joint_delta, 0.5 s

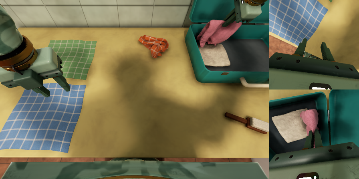R joints 119 47 -113 68 -104 72 -90, 694 -394 937, 40 0 -92, 92 0 40, 6. L joints 141 58 -119 141 -103 93 -112, 354 224 944, 0 0 -100, 33 -94 0, 46. Torso joints 222. Base. Head 0 60. Camera 184 0 1239, 50 0 -87, 0 -100 0

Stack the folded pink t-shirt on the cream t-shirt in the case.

R509543482579487523524502 L502500501500501501500500
